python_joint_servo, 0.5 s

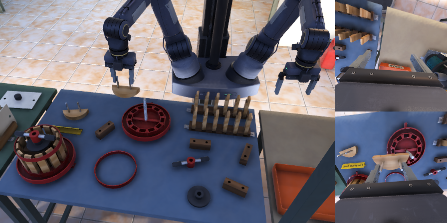R joints -2 7 -25 84 -16 82 -14, 388 -431 251, 0 0 -100, 13 99 0, 59. L joints -16 14 -8 88 -18 81 12, 441 230 248, 0 0 -100, 0 100 0, 110. Torso joints 451. Base. Camera 1252 -246 931, -71 -1 -70, -1 100 0
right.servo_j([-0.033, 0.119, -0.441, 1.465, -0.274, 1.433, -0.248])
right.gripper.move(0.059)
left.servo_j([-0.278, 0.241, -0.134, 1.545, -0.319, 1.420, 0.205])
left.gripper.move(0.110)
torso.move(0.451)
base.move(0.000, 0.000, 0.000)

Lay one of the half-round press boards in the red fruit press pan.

right.servo_j([-0.142, 0.218, -0.360, 1.472, -0.268, 1.397, -0.036])
right.gripper.move(0.050)
left.servo_j([-0.278, 0.240, -0.134, 1.545, -0.319, 1.420, 0.205])
